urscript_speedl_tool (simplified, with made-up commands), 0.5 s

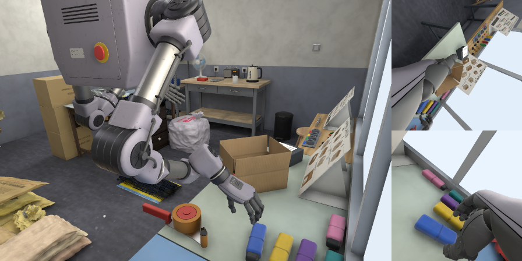R 140 516 623, 12 99 2, 90 -10 -41, 58, tips 15 10 124, 24 84 126, 5 84 125, -14 84 122, -36 84 110. L -98 177 1151, 83 -27 -49, -43 -87 -26, 29, tips 55 -104 74, 30 -143 97, 5 -153 102, -20 -147 95, -44 -122 85. Base. Camera 646, -1 35 94, 100 3 0

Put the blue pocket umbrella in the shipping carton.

right: speedl(in_tool([-0.006, 0.050, 0.175, 0.00, 0.00, 0.01]), a=5)
right: rq_move(91)
right: set_thumb([0.000, -0.005, 0.000])
right: set_index([0.000, 0.000, 0.000])
right: set_middle([0.000, 0.003, 0.000])
right: set_ring([-0.001, 0.004, 0.000])
right: set_little([0.000, 0.004, 0.000])
left: speedl(in_tool([0.000, 0.000, 0.000, 0.00, 0.00, 0.00]), a=5)
left: rq_move(179)
left: set_thumb([0.000, 0.000, 0.000])
left: set_index([0.000, 0.000, 0.000])
left: set_middle([0.000, 0.000, 0.000])
left: set_ring([0.000, 0.000, 0.000])
left: set_little([0.000, 0.000, 0.000])
set_base([0.000, 0.000, 0.000])
